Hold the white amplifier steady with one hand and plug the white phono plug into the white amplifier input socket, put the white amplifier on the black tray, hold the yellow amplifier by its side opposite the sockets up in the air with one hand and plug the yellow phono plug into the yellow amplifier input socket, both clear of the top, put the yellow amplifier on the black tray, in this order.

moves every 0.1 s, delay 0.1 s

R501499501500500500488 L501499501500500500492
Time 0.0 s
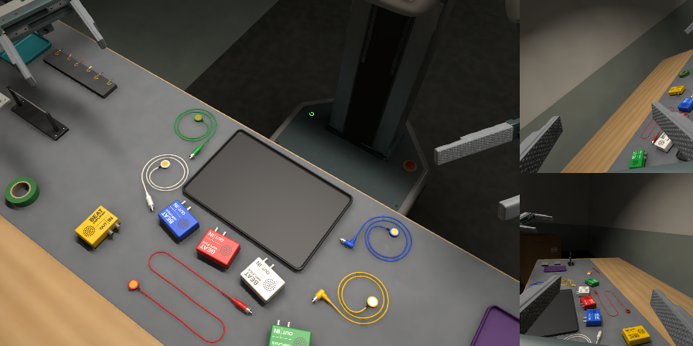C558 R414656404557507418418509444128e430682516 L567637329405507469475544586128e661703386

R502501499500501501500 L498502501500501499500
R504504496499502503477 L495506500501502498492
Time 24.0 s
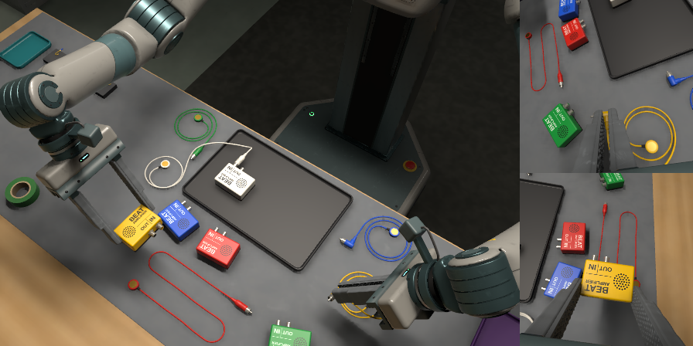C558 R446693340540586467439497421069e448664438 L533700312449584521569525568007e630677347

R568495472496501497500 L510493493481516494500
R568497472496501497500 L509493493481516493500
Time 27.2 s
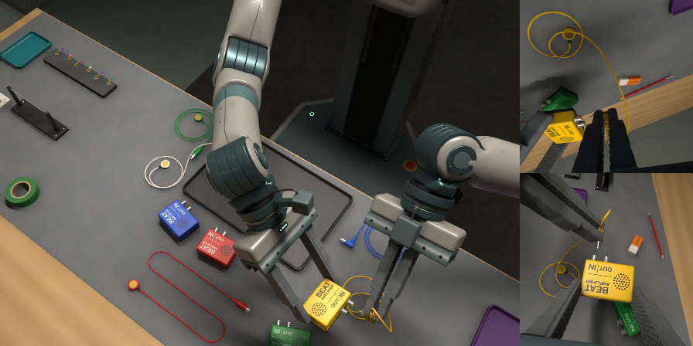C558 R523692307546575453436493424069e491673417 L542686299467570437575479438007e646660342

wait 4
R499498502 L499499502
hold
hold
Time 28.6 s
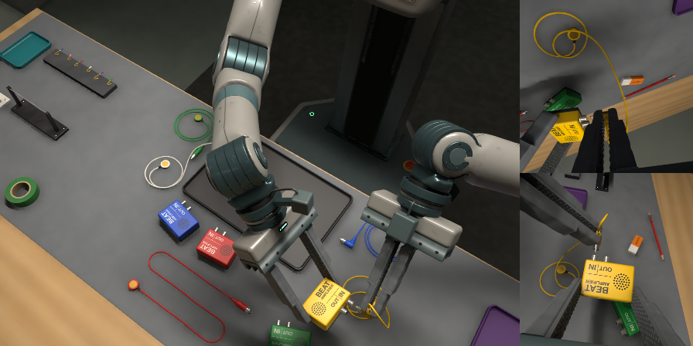C558 R523692307546575453435493424069e491673417 L541686301467570437575479438007e645661342

L497499504
L496499504500500501500
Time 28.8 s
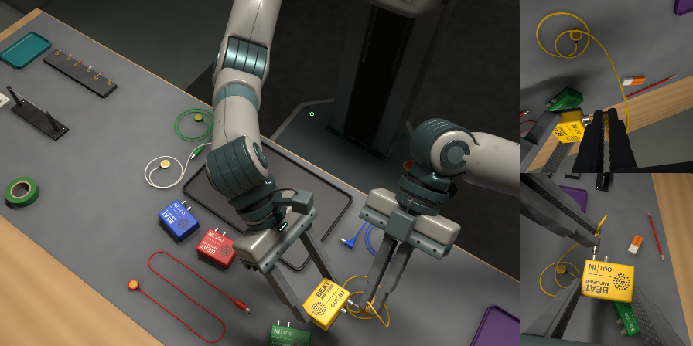C558 R523692307546575453435493424069e491673417 L541686302467570437575479438007e644661342

L496500504
hold
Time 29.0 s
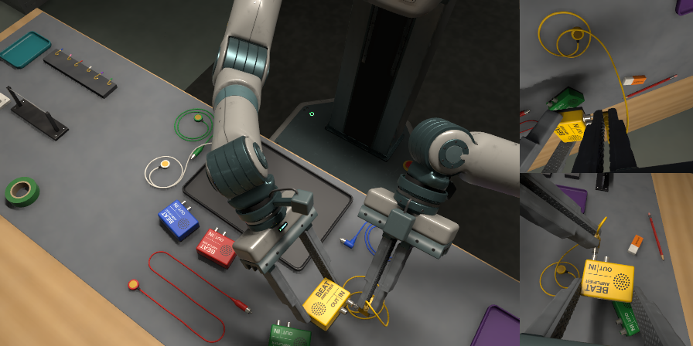C558 R523692307546575454436493424069e491673417 L540686302467570437576479438007e644661342

hold
hold
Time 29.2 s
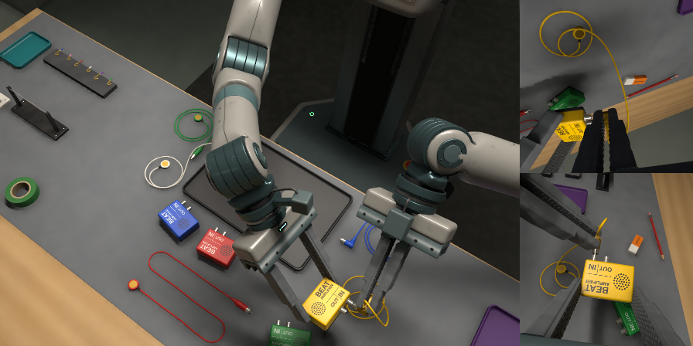C558 R523692307546576454436493424069e491673417 L540686302467570437576479438007e644661342

hold
L498499504502500501500
R501498500 L497500505503500503500
R501497500 L496500506503501503500
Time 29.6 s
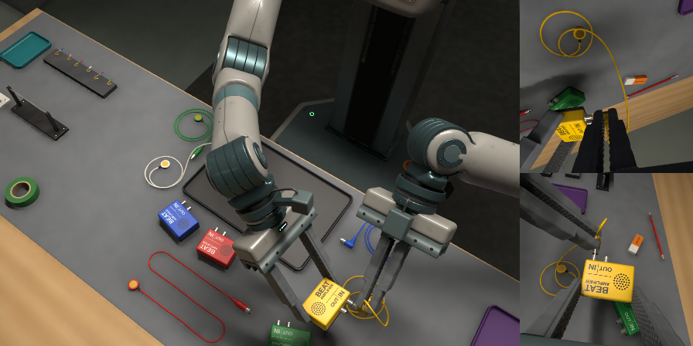C558 R523692307546576454436493424069e491673417 L540686302467570437576480438007e644661342

R502497500499501499500 L495501506503501503500
R504496499 L495501507503502503500
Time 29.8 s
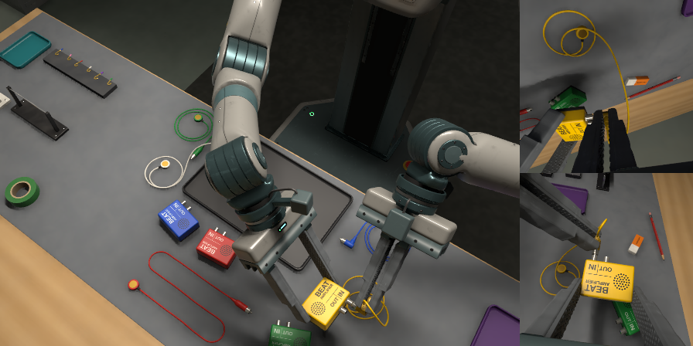C558 R523692307546576454436493423069e491673417 L539687302466571438576482438007e644662342

L495501507
R505496499 L495501507502502502500
